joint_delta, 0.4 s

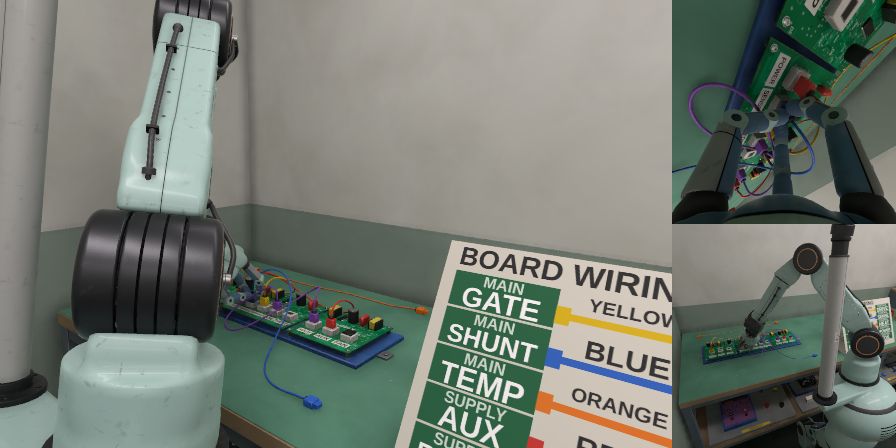R joints -53 33 113 -86 36 129, 395 365 50, 60 -1 -80, 80 0 60, 5, tips 0 -3 139, 13 4 145, -14 4 145. Torso joints 243. Base. Camera -265 -402 401, 77 61 -19, 63 -78 1

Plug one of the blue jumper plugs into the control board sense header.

R503500498508497490495t500496502i487496493m514496493
